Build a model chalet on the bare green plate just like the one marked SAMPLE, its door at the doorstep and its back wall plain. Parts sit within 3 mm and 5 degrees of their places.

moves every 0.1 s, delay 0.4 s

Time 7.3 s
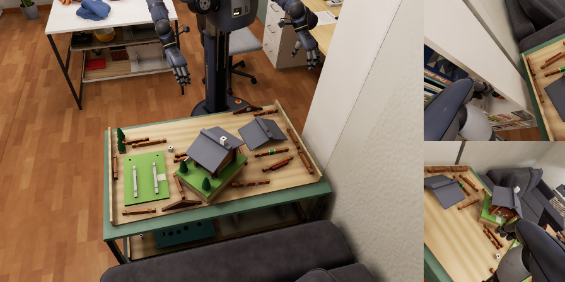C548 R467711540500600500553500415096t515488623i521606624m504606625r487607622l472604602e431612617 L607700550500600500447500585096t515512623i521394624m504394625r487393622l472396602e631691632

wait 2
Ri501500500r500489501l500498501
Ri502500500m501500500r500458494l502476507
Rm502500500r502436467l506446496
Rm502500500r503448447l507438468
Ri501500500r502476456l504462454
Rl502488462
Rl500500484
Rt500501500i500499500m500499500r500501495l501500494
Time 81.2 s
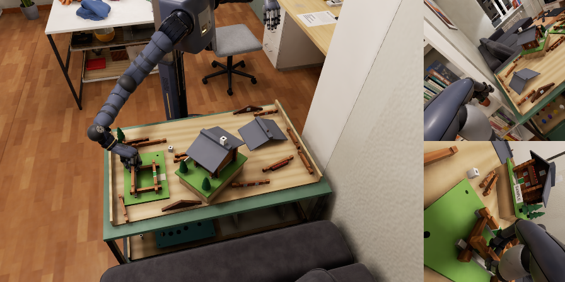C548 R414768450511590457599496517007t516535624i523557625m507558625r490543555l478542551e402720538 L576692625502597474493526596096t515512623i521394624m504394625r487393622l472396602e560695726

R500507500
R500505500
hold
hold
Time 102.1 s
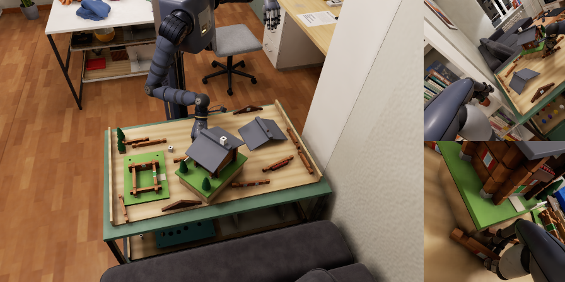C548 R491779492500600500488500401009t515535625i524559626m506559626r490540566l478539559e427744561 L577692625502596474493526596096t515512623i521394624m504394625r487393622l472396602e560695726

R476486510503497500500r500500497l500500498e475488504
R463487504506496501500l500500498
R453487491510495502500
R448487478513494503500r500501497l500501498
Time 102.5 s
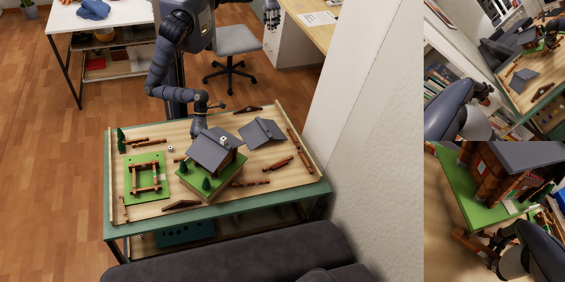C548 R490773493500600500489500401007t515537624i524559625m506559625r490540562l479540556e427743561 L577692625502597474493526596096t515512623i521394624m504394625r487393622l472396602e560695726

R448486467512494504500
R452485460509494503500
R456484457504494501500r500501499l500501498
R458484456499494499500
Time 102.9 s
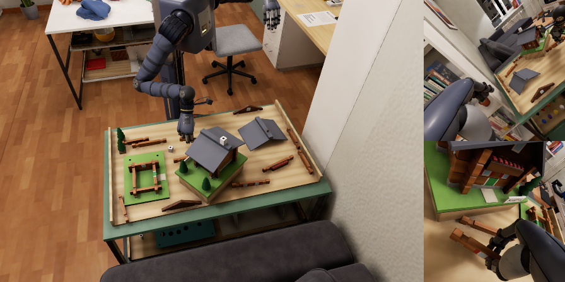C548 R476768494498600508494508401007t515537624i524559625m507559625r490540560l479540554e414737561 L576692625502596474493526596096t515512623i521394624m504394625r487393622l472396602e560695726

R459486454494495498500e486483490
R461489452490495496500r499501499
R463494450488495495500
R464499449488495495500
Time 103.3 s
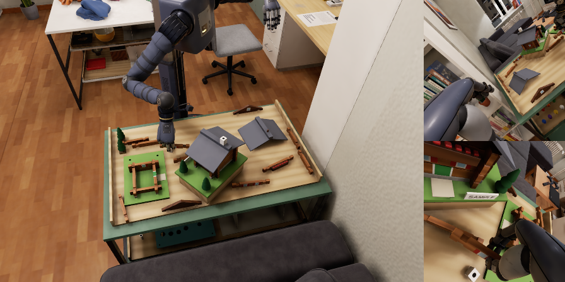C548 R452761476493598521504521402007t515537624i524559625m507559625r490541557l478541552e405728551 L577692625502596474493526596096t515512623i521394624m504394625r487393622l472396602e560695726

R468505448490495496500
R474510449492496497500
R483514456495497498500
R491515464
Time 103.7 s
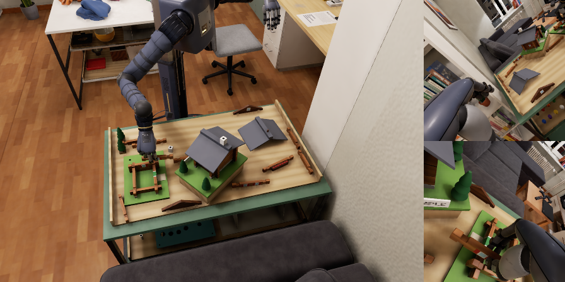C548 R436757455498600507513507401007t515537624i524559625m507559625r490542556l478542551e400722547 L576692625502596474493526596096t515512623i521394624m504394625r487393622l472396602e560695726

R498513474
R502510483
R502506492
hold
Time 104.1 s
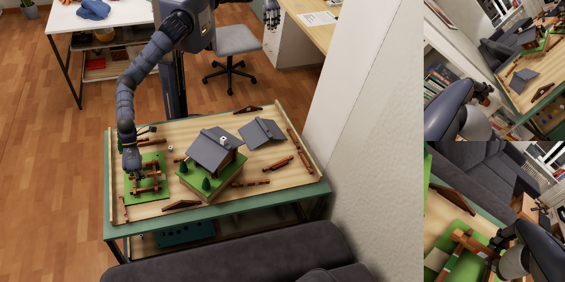C548 R426761434503600499519498402007t515537624i524559625m507559625r490542556l478542551e402720538 L576692625502596474493526596096t515512623i521394624m504394625r487393622l472396602e560695726

R500500501499500500500
hold
hold
R500502501500500499500
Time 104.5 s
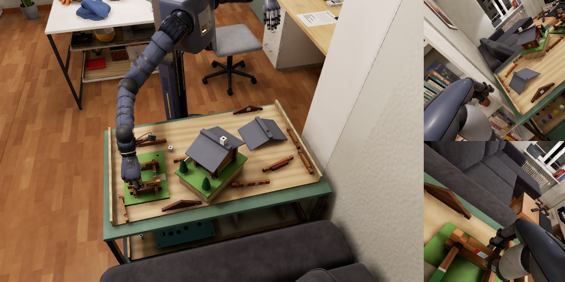C548 R426765428503600498518498402007t515537624i524559625m507559625r490542556l478542551e405719530 L577692625502597474493526596096t515512623i521394624m504394625r487393622l472396602e560695726

R499505502499499498500
R499507502499499498500
R500507501
R500508500
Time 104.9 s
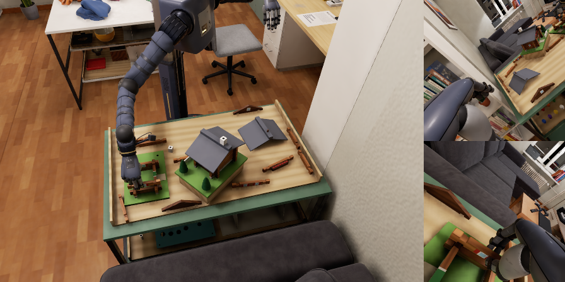C548 R426765428503600497519497402007t515537624i524559625m507559625r490542556l478542551e405719531 L576692625502597474493526596096t515512623i521394624m504394625r487393622l472396602e560695726

R500508500
R500507500
R500505500
hold
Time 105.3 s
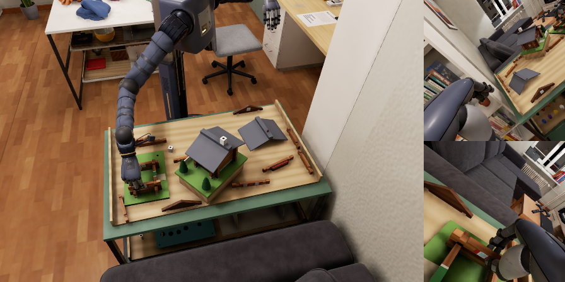C548 R425768428505600497519496402007t515537624i524559625m507559625r490542556l478542551e406721532 L576692625502596474493526596096t515512623i521394624m504394625r487393622l472396602e560695726

hold
hold
Rt501508498i499496499m500496499
Rt501500500i500499500m500499500
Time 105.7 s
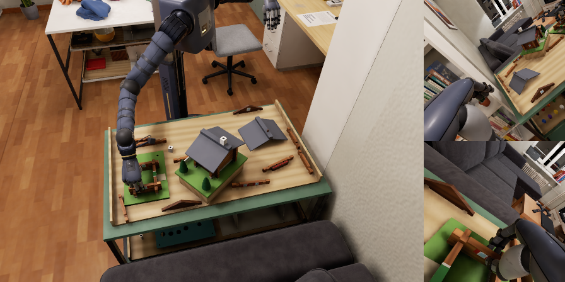C548 R426770428505600497519496402007t515537624i524559625m507559625r490542556l478542551e407721532 L576692625502597474493526596096t515512623i521394624m504394625r487393622l472396602e560695726

R500499500t500499500i500502500m500501500
Rt500497500i500503500m500503500
R500499499t500497500i500504500m500504500
R500497500t500494500i500506500m500506500r500499502l500499501
R500493500t500494500r501497503l501497503
R501489501r500499506l501498505
R508485506r500499504
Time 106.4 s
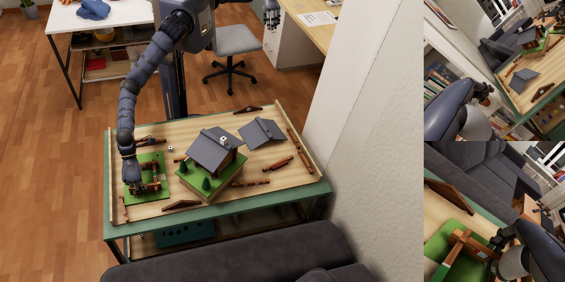C548 R426770428505600497519496402011t515534624i524561626m507560625r490542556l478542551e407721532 L576692625502597474493526596096t515512623i521394624m504394625r487393622l472396602e560695726

R516484514r500500503l500500502
R525486527501500499500r500500502l500500503
R532491539501500498500r500500502
R534499548501499497500r500500502l500500503
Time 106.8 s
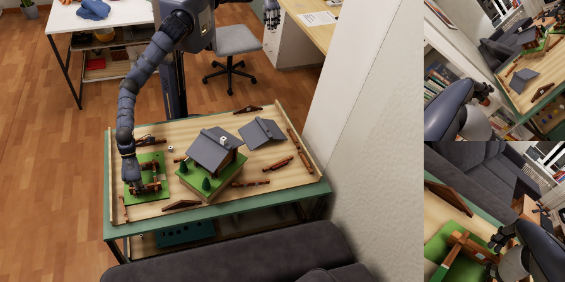C548 R426767428505600497519496402023t515528624i524566626m507566625r490540559l479539554e406721532 L576692625502597474493526596096t515512623i521394624m504394625r487393622l472396602e560695726

R535507552502498496500r500500502
R539512550503498494500r500500502
R544514546504499493500r500500502
R547514540504499494500l501500501
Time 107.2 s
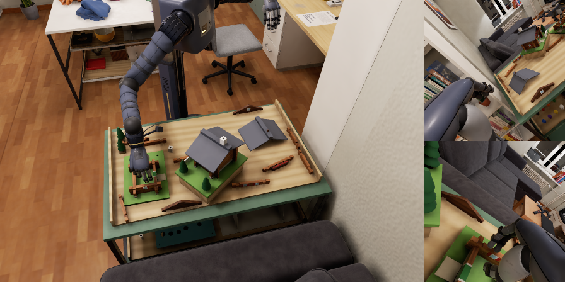C548 R436762439506600497519496402024t515528624i524567626m507566625r490540563l478539557e404723540 L576692625502597474493526596096t515512623i521394624m504394625r487393622l472396602e560695726

R548513535504499495500
R543511528503499496500
R536509522502499497500
R526507515
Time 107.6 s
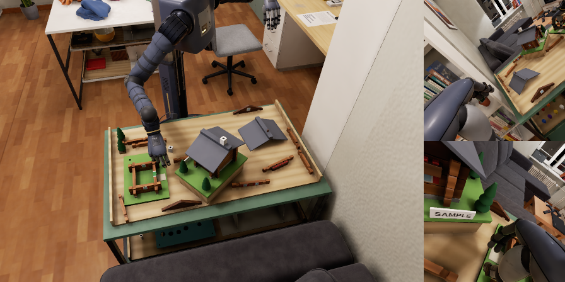C548 R453766460514599500521497402024t515527624i524567626m507566625r490540566l478539559e407731555 L576692625502597474493526596096t515512623i521394624m504394625r487393622l472396602e560695726

R517505510500500499500
R508502505500500499500
hold
R500500499
